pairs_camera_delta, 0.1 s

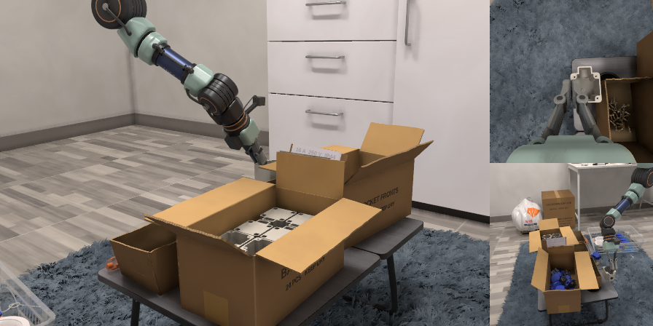R 38 -11 1253, 42 62 66, 76 15 -64, 1. Base. Camera 696, -3 -96 -27

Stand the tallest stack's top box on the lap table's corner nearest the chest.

position x=+7 y=+23 z=+8 rotation rx=+0.0 ry=+0.2 rz=+0.0 grip=-1
